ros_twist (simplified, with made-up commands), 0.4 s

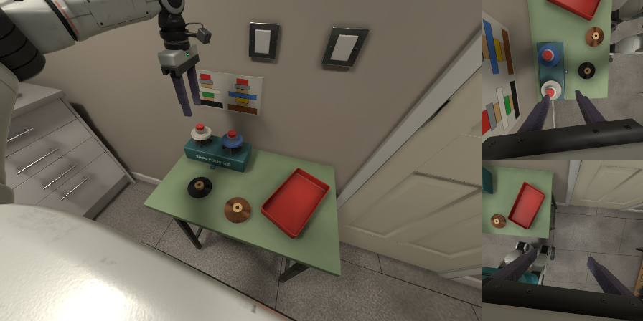R 325 -303 373, 1 1 -100, 0 -100 -1, 128. L 541 368 271, -1 -1 -100, -99 -16 2, 64. Base. Head 22 48. Camera 143 29 547, 62 26 -74, 38 -93 0

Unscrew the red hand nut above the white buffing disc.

right_twist: {linear: {x: -0.010, y: -0.017, z: 0.000}, angular: {x: 0.00, y: 0.00, z: 0.00}}
right_gripper: {position: 0.128}
left_twist: {linear: {x: 0.093, y: 0.051, z: -0.153}, angular: {x: 0.01, y: -0.02, z: -1.67}}
left_gripper: {position: 0.061}
cmd_vel: {linear: {x: 0.000, y: 0.000}, angular: {z: 0.000}}
head: {pan: 0.00, tilt: 0.00}
